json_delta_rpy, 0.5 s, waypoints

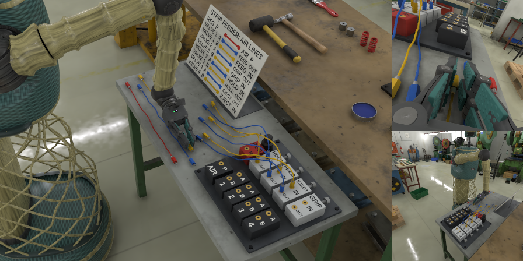R 622 -206 774, 29 -91 -28, -95 -30 -1, 14. Base. Camera 431 -1490 2052, 12 72 -69, 99 -16 0

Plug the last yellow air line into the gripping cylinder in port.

{"arm": {"position": {"x": 26.3, "y": -31.3, "z": 70.3}, "rotation": {"roll": 11.1, "pitch": 2.4, "yaw": -2.7}, "grip": 0.00}}
